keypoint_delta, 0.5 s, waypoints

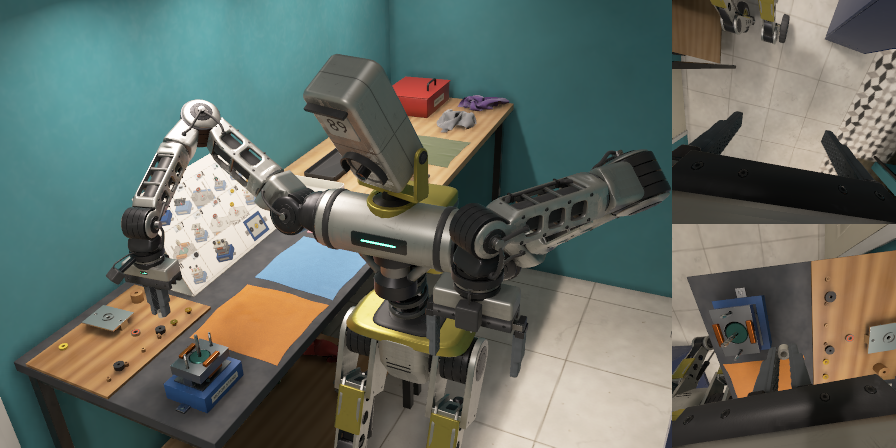R -428 796 1143, -1 100 1, -93 -1 37, 15. L 160 635 750, 0 100 0, 88 0 -47, 110. Base. Camera 970, -3 47 88, 100 7 0

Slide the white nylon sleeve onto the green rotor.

R577502450495499498507500500 L500500500 B500500500
